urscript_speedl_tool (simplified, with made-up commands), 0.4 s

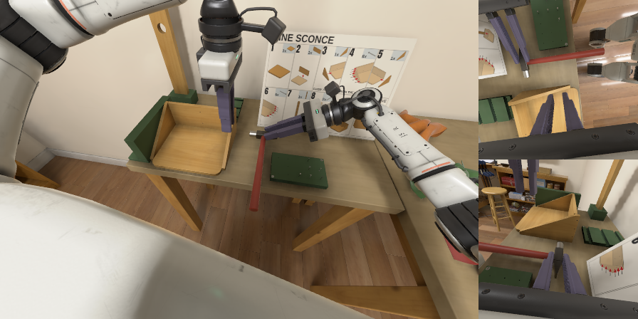R 98 366 397, -85 51 14, 16 0 99, 21. L -28 262 320, 0 100 0, -18 0 -98, 20. Base. Head 20 52. Camera 415, 0 79 62, 100 0 0

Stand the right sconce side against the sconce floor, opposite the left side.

right: speedl(in_tool([-0.046, 0.001, 0.026, -0.01, -0.01, -0.02]), a=5)
right: rq_move(194)
left: speedl(in_tool([0.000, 0.000, 0.000, 0.00, 0.00, 0.00]), a=5)
left: rq_move(215)
set_base([0.000, 0.000, 0.000])
set_head([0.00, 0.00])
